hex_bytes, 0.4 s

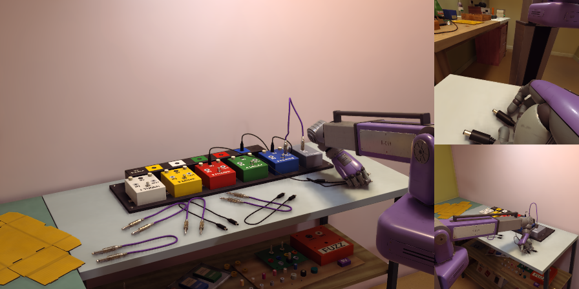R 480 798 1793, 50 85 18, 31 2 -95, 9, tips 18 28 104, 18 68 105, 6 36 87, -9 31 78, -18 32 70. Base. Camera 797, -1 34 94, 100 2 0

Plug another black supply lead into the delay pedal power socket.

7F180881B7EE8037F5F2F7F983A8058097BF7FC800800800800800800800800800800800800
